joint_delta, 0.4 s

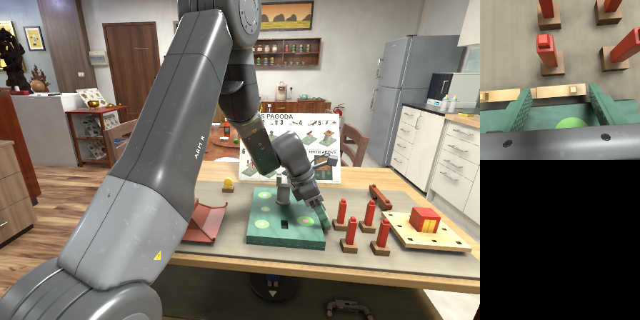R joints 22 47 91 -47 40 -75, 523 -350 915, -1 -50 -87, -100 2 0, 70. Torso joints 473. Base. Camera -97 -183 1299, 93 11 -34, 11 -99 0

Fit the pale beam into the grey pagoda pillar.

R507510500487488509500 B500500500
